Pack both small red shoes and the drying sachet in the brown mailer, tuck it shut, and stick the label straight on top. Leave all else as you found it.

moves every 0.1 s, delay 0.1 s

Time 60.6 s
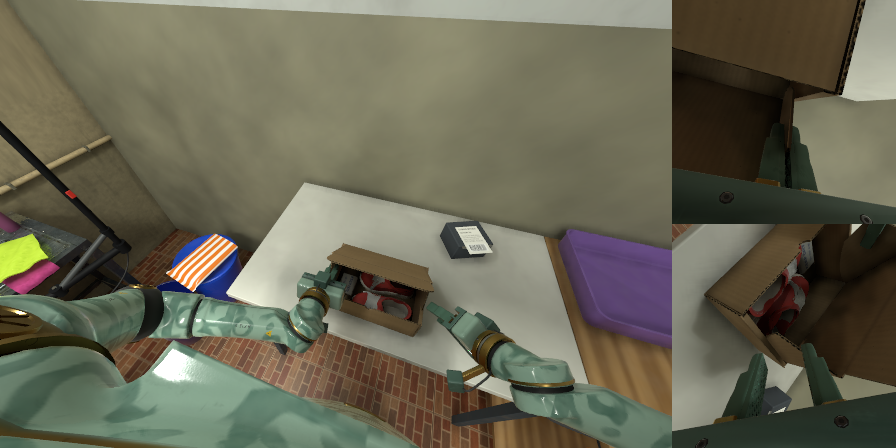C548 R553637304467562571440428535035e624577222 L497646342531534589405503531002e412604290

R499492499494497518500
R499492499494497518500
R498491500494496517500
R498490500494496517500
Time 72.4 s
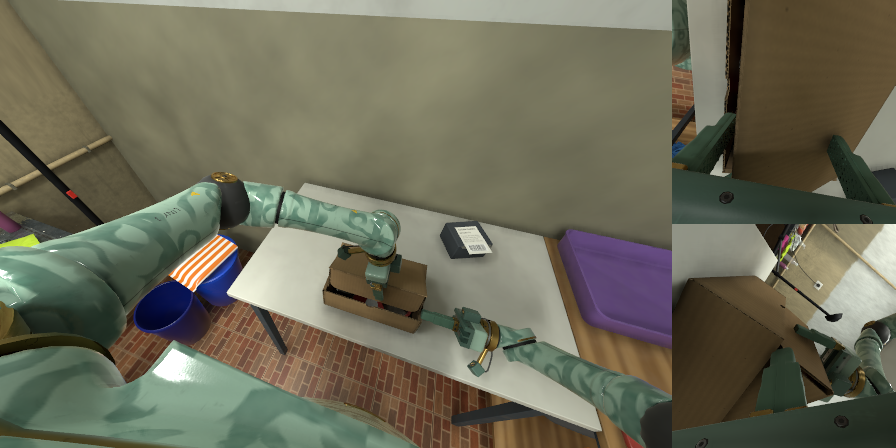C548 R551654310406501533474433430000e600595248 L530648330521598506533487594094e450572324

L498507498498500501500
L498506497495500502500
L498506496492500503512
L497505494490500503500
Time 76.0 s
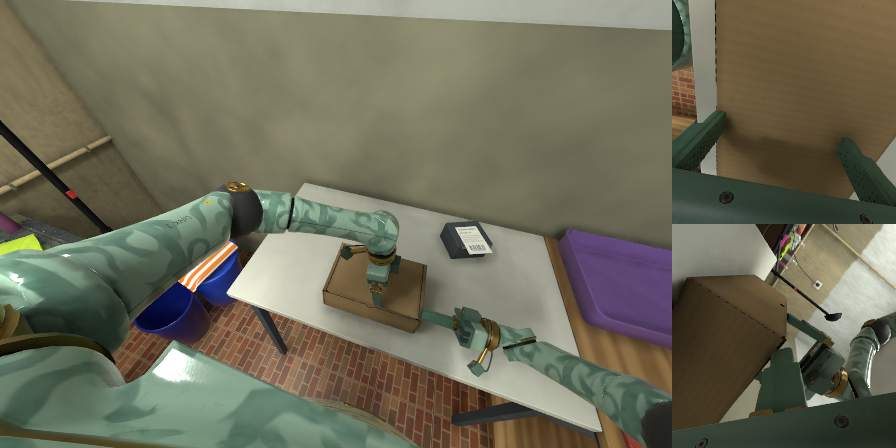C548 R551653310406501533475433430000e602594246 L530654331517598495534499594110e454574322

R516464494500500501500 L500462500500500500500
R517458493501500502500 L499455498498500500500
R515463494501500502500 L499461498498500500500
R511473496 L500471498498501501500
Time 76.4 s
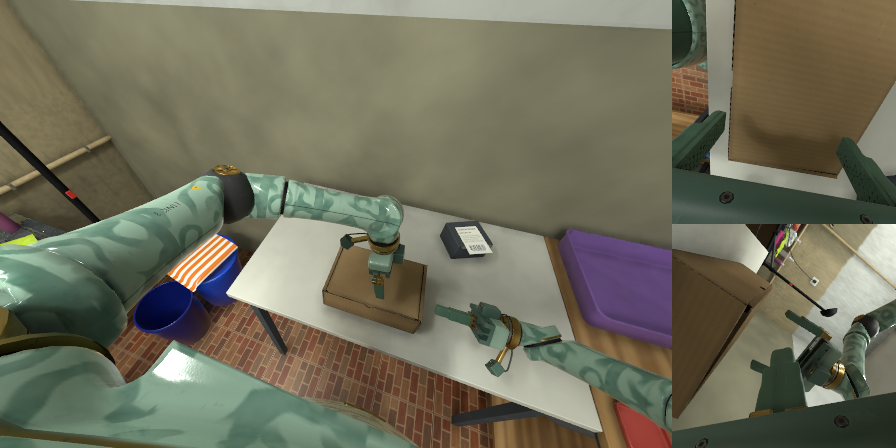C548 R557638307406500534475433430000e615584239 L530638331517598495534499594110e451565326

R506485498 L500484499
hold
hold
hold
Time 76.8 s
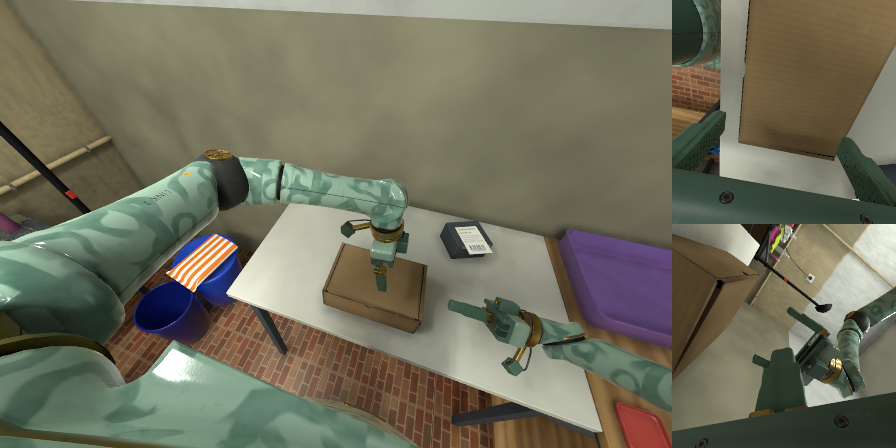C548 R560633307406499534476433430000e617581238 L530633330516598493534501594110e451562327

hold
B500500501
B503499511
B507498528
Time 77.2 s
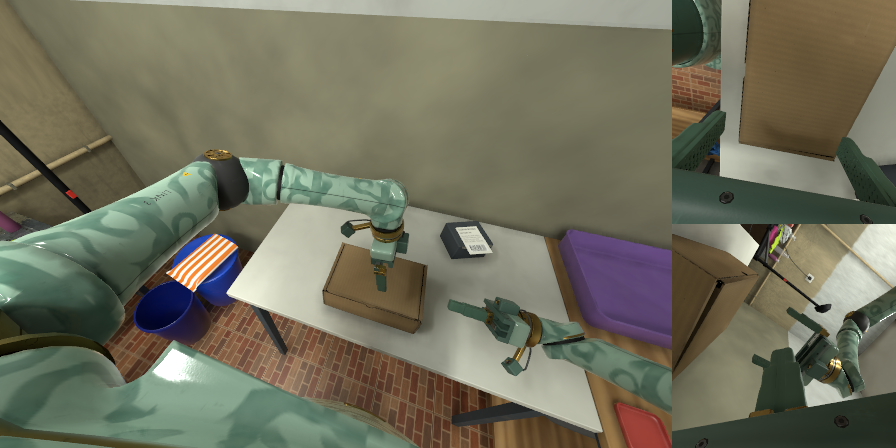C548 R560633307406499534476433430000e617581238 L530632330516598493535501594110e451562327

B511496544
B513496554
B514496556
B512496548
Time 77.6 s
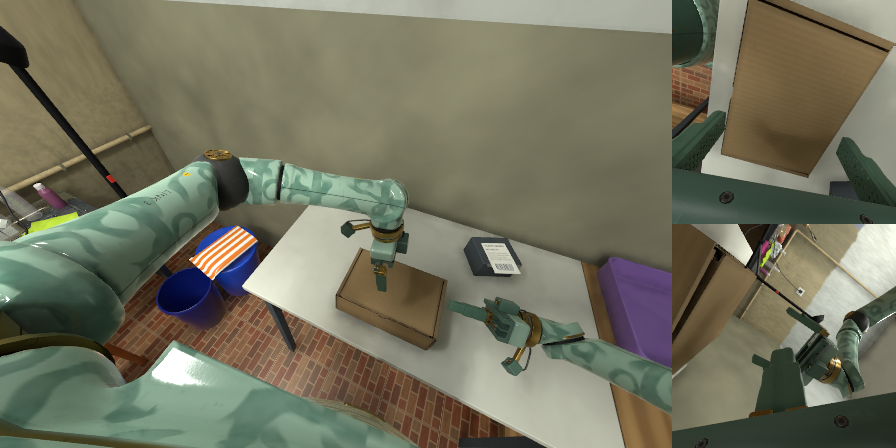C548 R560633307406499534476433430000e617581237 L530633330516598493535501594110e451562326

B509497534
B504499516
hold
hold
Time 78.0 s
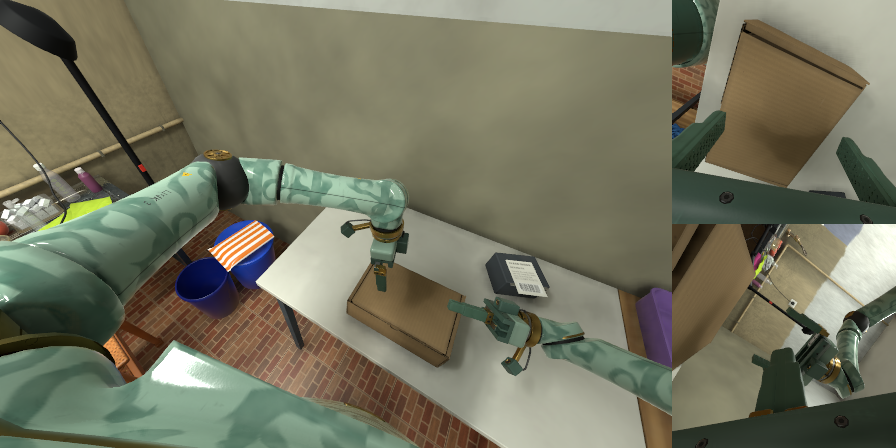C548 R560633307406499534476433430000e617581238 L530633330516598493535501594110e451562326

hold
hold
R504501501502501497540 L498502507499503497460
R508502501505502494540 L495505514498507494460
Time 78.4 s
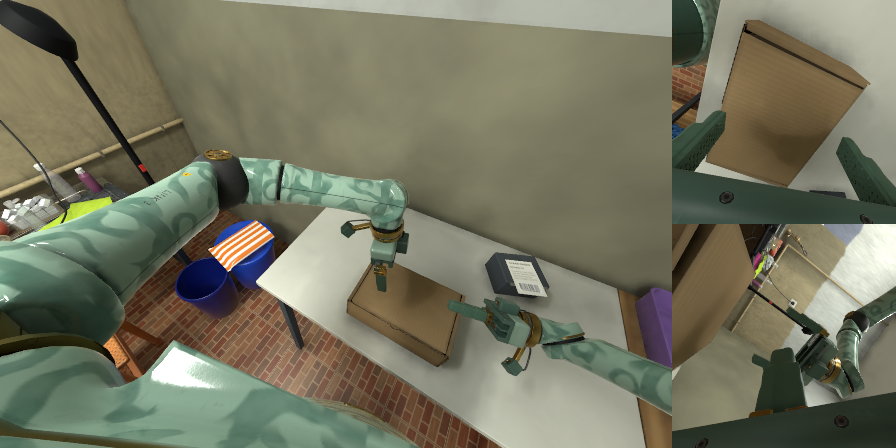C548 R560633307406500534474434429019e617581237 L530633331517598492536501593102e450563326

R512504502508503491526 L493507521497510492460
R516506503510504488500 L493508524496511491460
R518507504511504487500 L494507521496509492460
R519506504511504486500 L496505514498507494463
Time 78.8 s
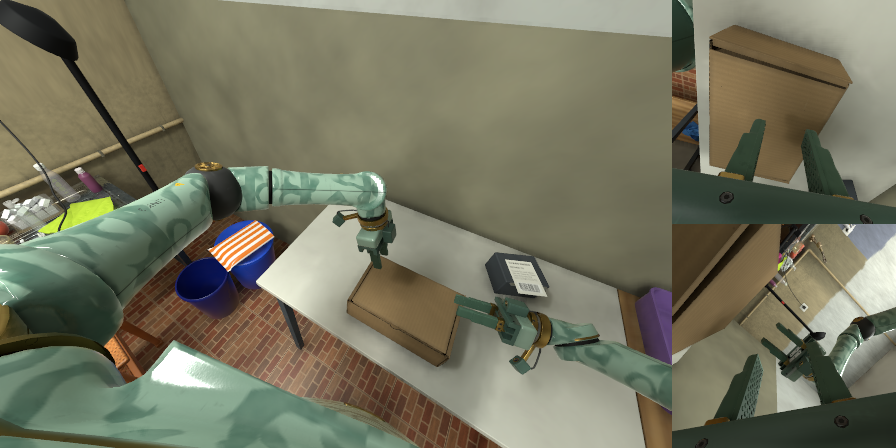C548 R567636308409510540461450423045e620579234 L527636341527595483550501587028e446569325

R519506504511505485500 L498502507
R519506504511505485500 L499500502500501499500
R519507503510504485500
R520507504510504485500
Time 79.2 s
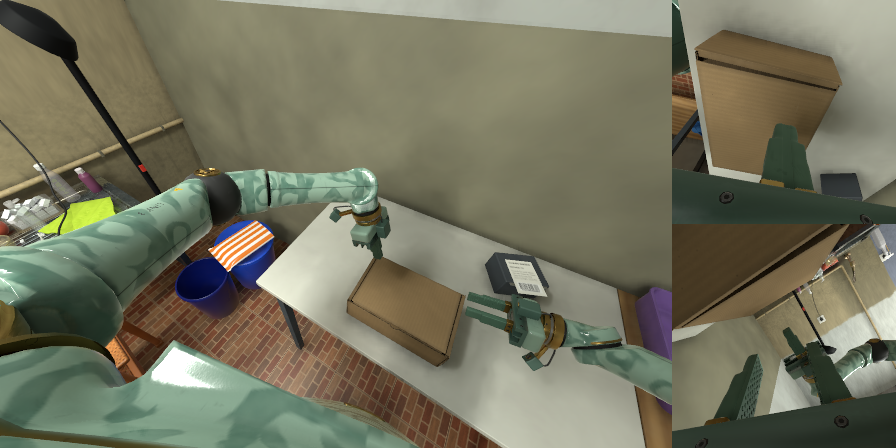C548 R575639310415522548447473419045e622577230 L527637343529594482553500585000e445570325

R520506504510505485500
R520506504510505485500
R519506504509505485500
R520506504509505485500
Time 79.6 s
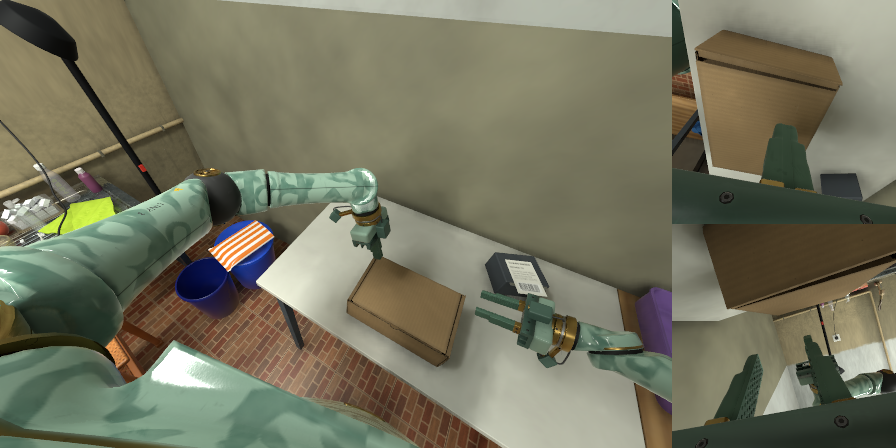C548 R584642312425533558438498421045e624575226 L527637343529594482553500585000e445570325

R520505504509504484500
R520506504508504484500
R520506504508505484500
R520505504508505484500
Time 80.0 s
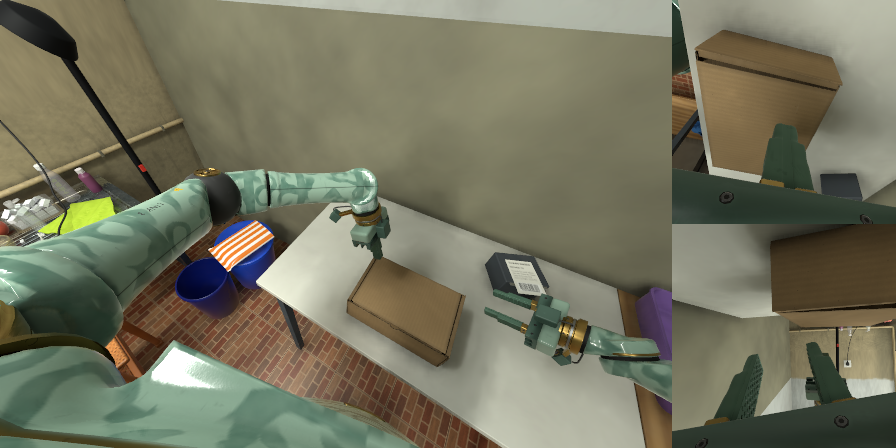C548 R591644314436540566436520426045e625575223 L527637342529594482553500585000e445570325

R520506503508505484500
R521505504508505484500
R521505504507505483500
R521505504507504483500
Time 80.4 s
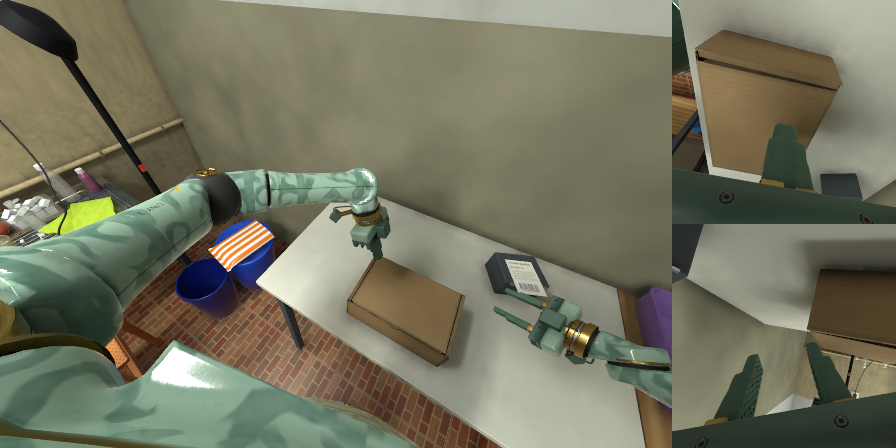C548 R601647316454546576440547435045e625576218 L527637342529594482553500585000e445570325

R520505503507504483500
R520505503507505483500
R521504503506505483500
R521504504506505483500
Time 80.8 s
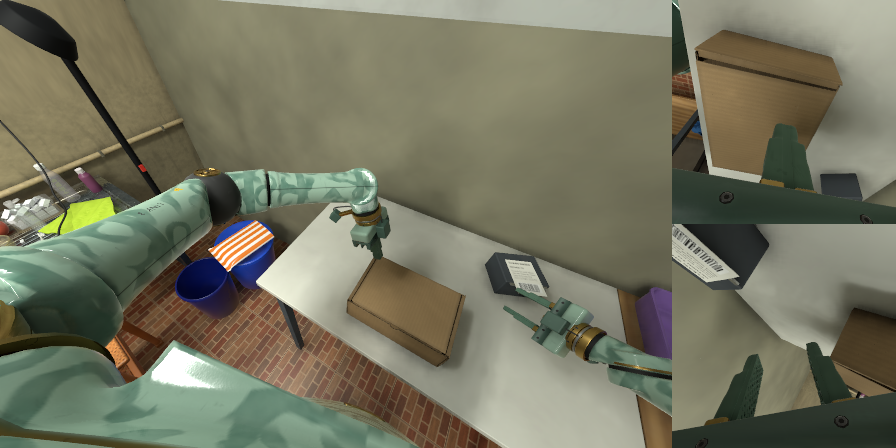C548 R609649317468547582449565443045e624578215 L527637342529594482553500585000e445570325

R520504504506505483500
R520505504505505483500
R521504503505505483500
R521503503505505483500
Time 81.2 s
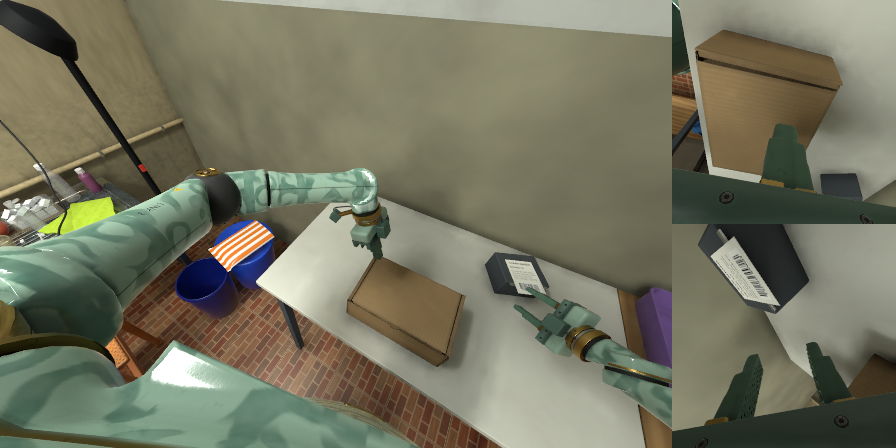C548 R620651319488546588466582453045e620586210 L527637342529594482553500585000e445570325

R520504503505505482500
R519504504505505482500
R518503503504504484500
R516502502503504486500
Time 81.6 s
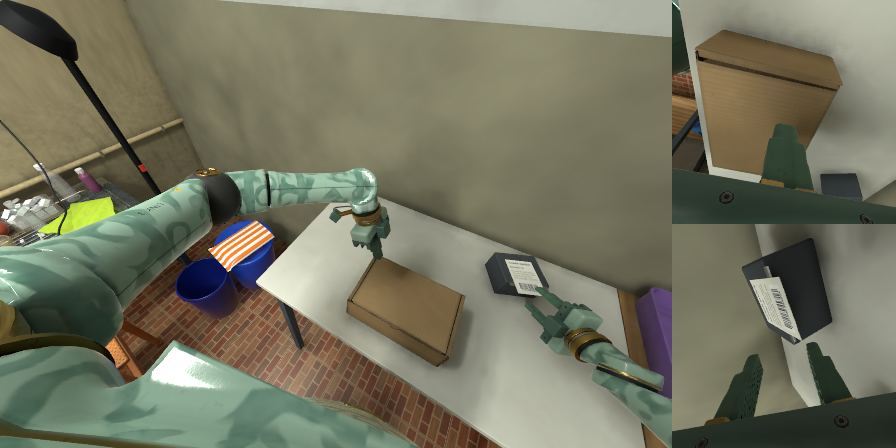C548 R627652320504541591484590460045e615593208 L527637342529594482553500585000e445570325

R512502502502503490500
R507501501501502494500
R503500500501501497500
hold
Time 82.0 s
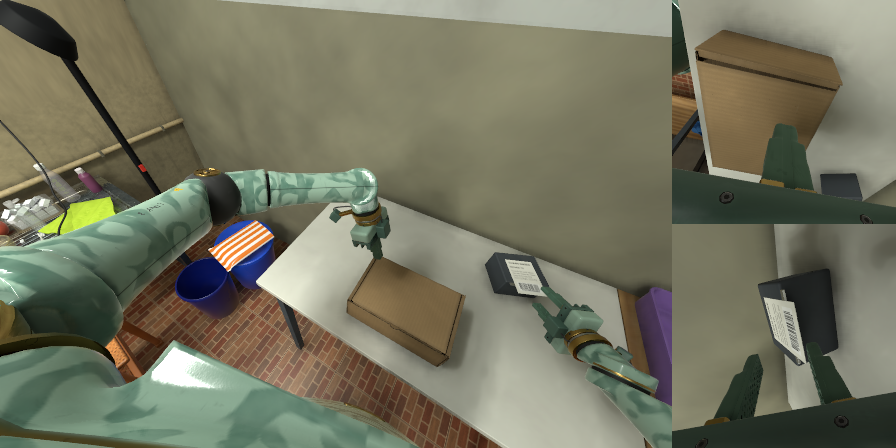C548 R632653321512538592494592462045e609599208 L527637342529594482553500585000e445570325

hold
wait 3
R499499500
hold
hold
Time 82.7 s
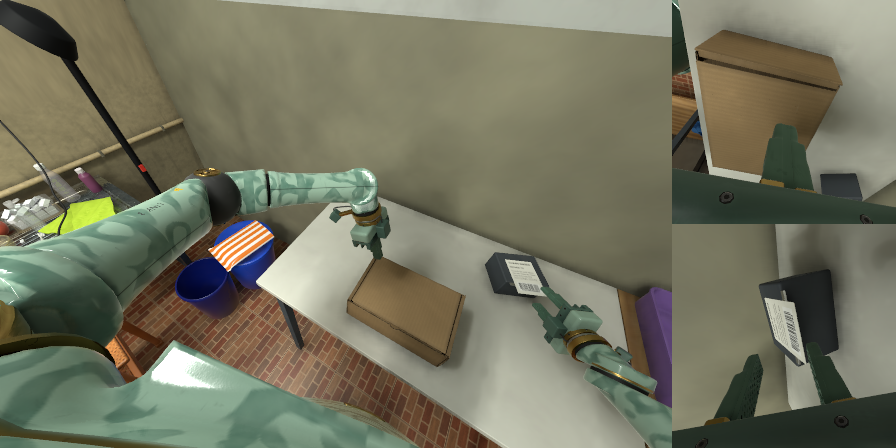C548 R632653321512538592495593463045e609599208 L527637342529594482553500585000e445570325

R500499500
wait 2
R502504508500501500500
R505510516
R505511521
R504510521
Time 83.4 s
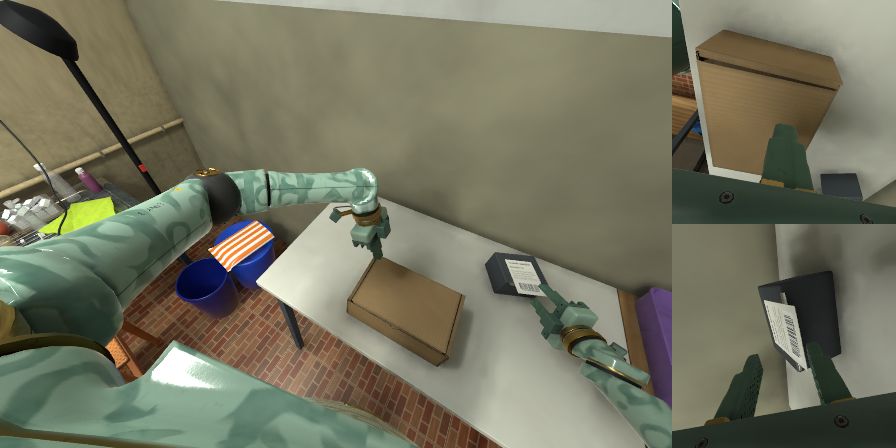C548 R634656326513538592494593463045e606601216 L527637342529594482553500585000e445570325

R503508519
R502506516
R501503509
R501501502500500500485
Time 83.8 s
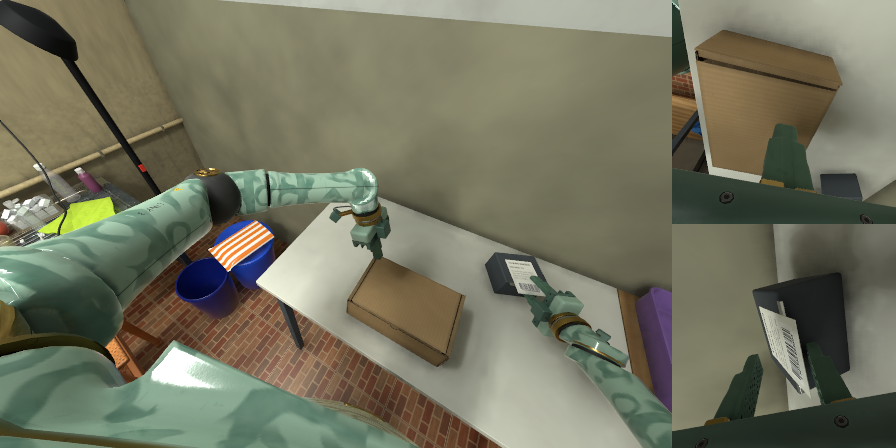C548 R634659334513537592494593463045e603602225 L527637342529594482553500585000e445570325

R501500498
hold
R499499499500500500485
hold
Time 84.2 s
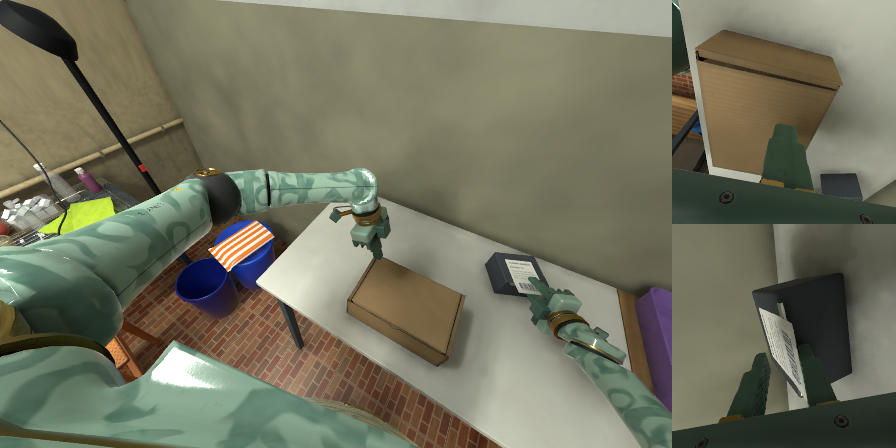C548 R635660333513538592494593463017e603602225 L527637342529594482553500585000e445570325

R500496500
hold
hold
R500496500501500499484
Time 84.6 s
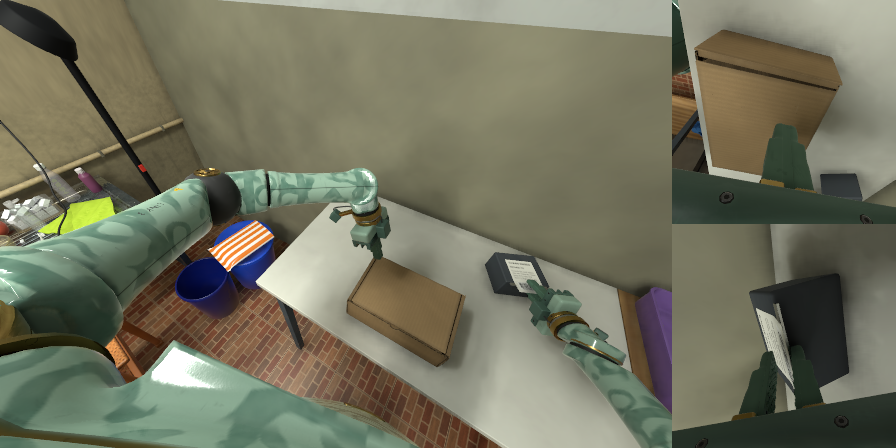C548 R635660333513538592494592462016e603602225 L526637342529594482553500585000e445570325

hold
hold
hold
R500491499
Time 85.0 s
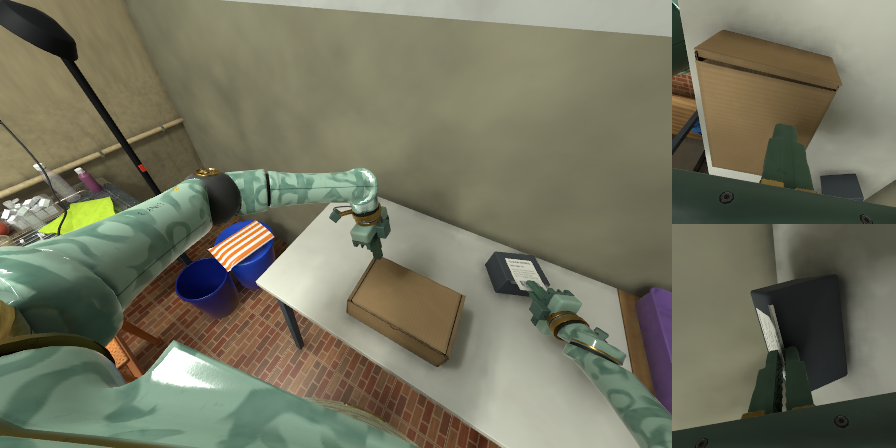C548 R635660333513537592494593463006e603602225 L526637342529594482553500585000e445570325

R500480499
R497466498499500500500
R492456495498500501500
R479458494496501502500
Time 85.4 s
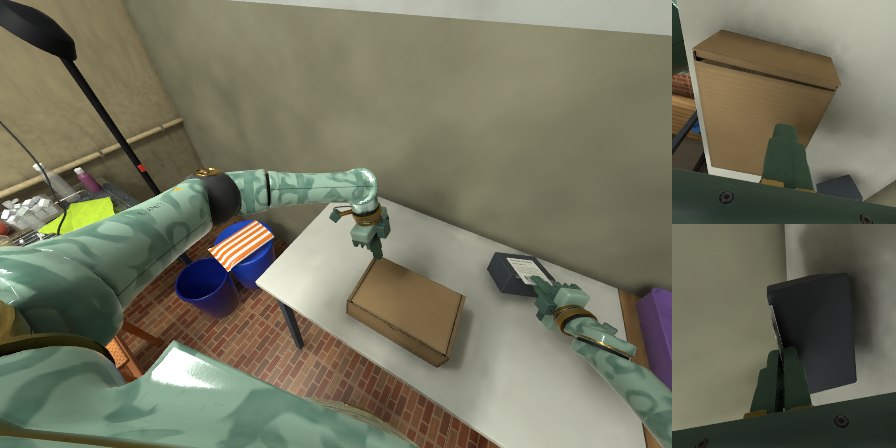C548 R634652333514540591493592461004e608598221 L526637342529594482553500585000e445570324

R463466495493502503500
R450473496492502504500e517474501
R446476497493502504500e507488502
R445478496495502503500 L498499499
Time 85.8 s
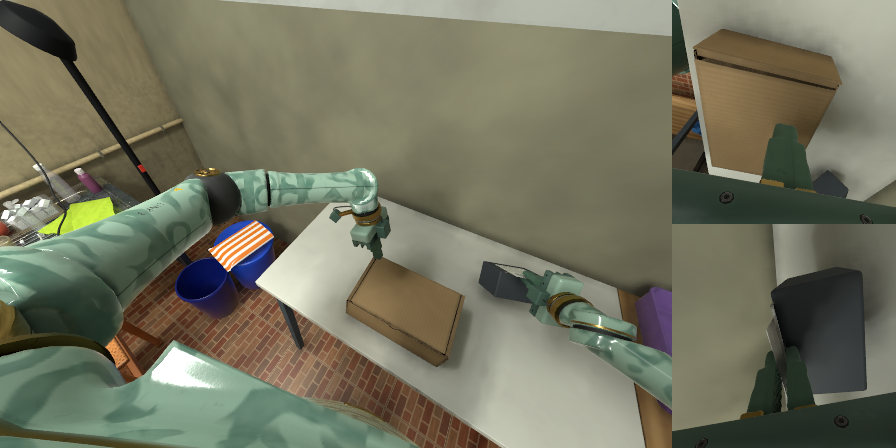C548 R615642330515557581485582445002e621582220 L526637342529594482553500585000e445570324

R447481495496503501500
R446491490496504501500
R447494492497505500500
R448496494498506499500
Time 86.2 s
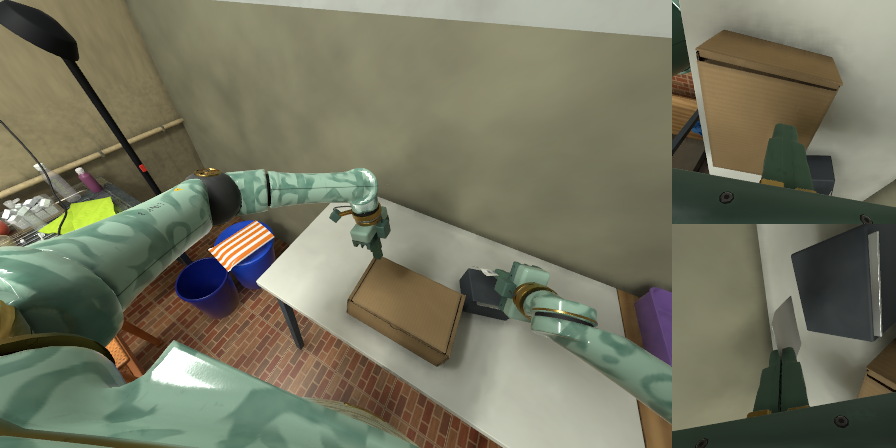C548 R594636328519561576481579442000e618587224 L527637343529594482553500585000e445570325

R447497493499506499500
R447498492501507498500
R448499491503507497500
R448500491505507496500e457533511
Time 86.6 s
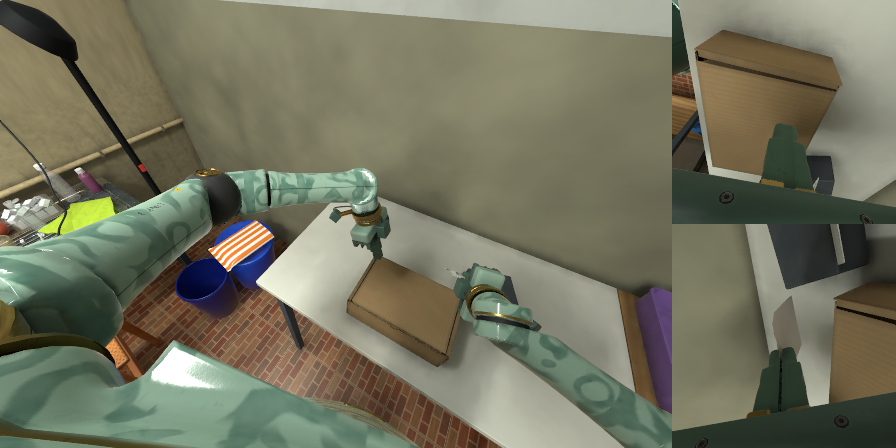C548 R572634325529560575477580444000e604601229 L527637343529594482553500585000e445570325

R449501491506508496500e452531509
R451501492508509495500e449528506
R453501492509508495500
R461500492509507495500
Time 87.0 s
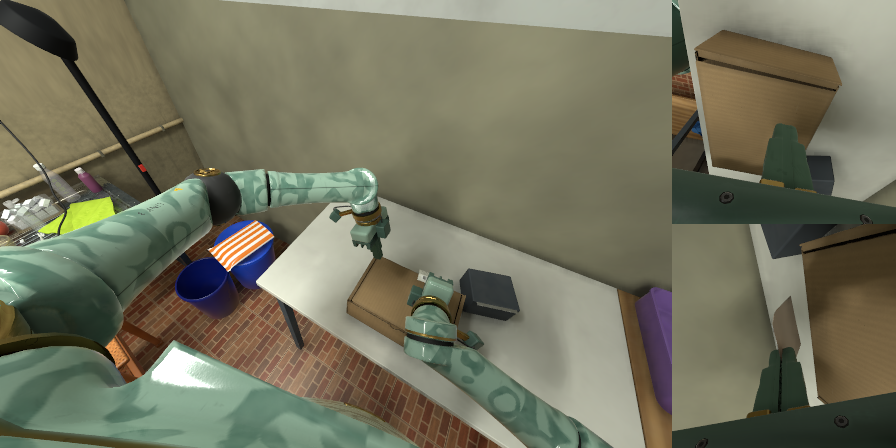C548 R551635321541549576477587456000e583613232 L527637343529594482553500585000e445570325

R472499494507505496500
R483499497504503498500
hold
R499500499
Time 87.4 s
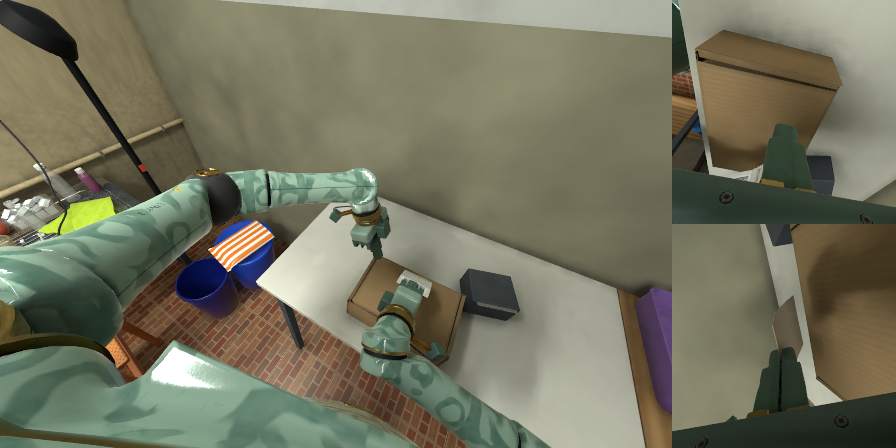C548 R543634320547543577478590464000e573616232 L527637343529594482553500585000e445570325

hold
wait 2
R500500500
R501501500
hold
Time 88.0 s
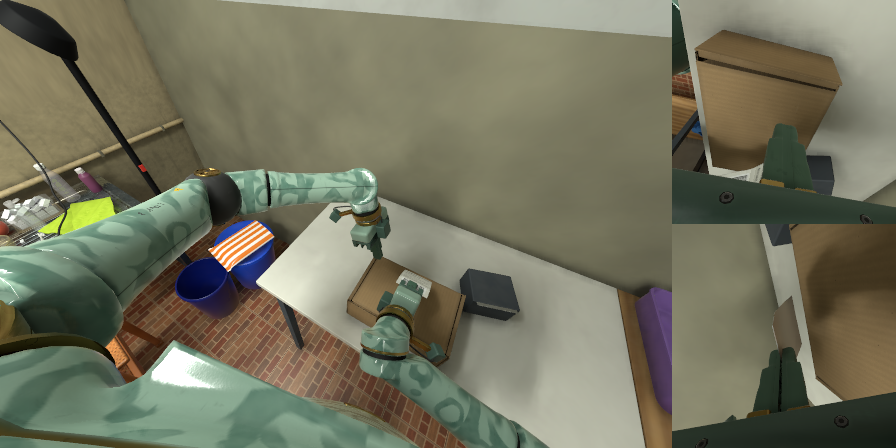C548 R543635320547543577478590464000e573616232 L527637343529594482553500585000e445570325

R500500499
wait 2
R500510498501499500500
R499520496501498500500 L501500499
R497523493500498500500 L509504496
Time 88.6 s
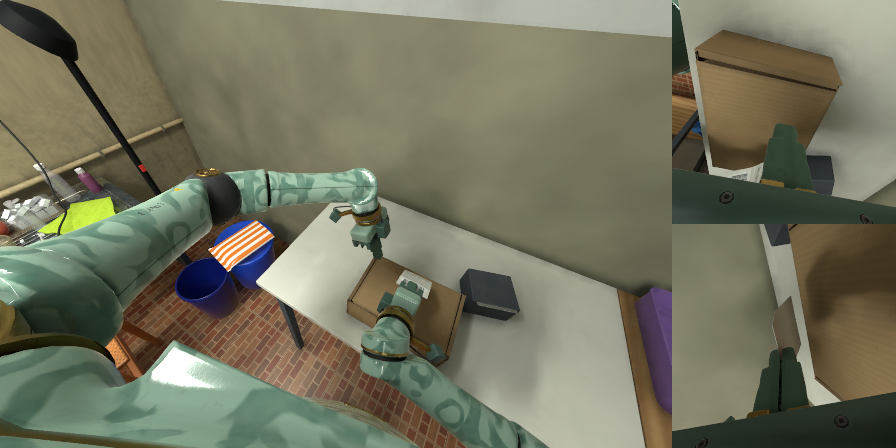C548 R543638319547542578478591464000e574616231 L527637343529594482553500585000e445570325

R495522491 L519508491
R495521491e498501497 L531513486
R495519492e498501498 L538516483
R497517493e498502498 L539517483
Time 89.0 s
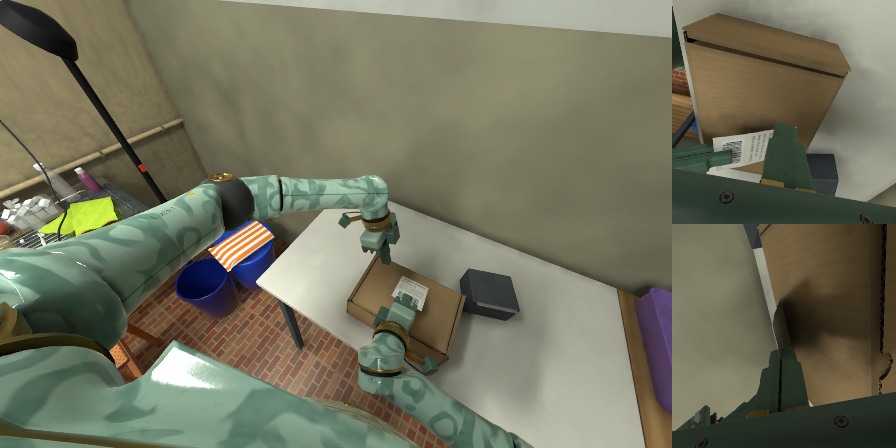C548 R541646316546542578479591464000e574616230 L534641339529594481553500585000e453572323

R497514494 L534517485
R498508496 L526517488
L518518490
L511516493
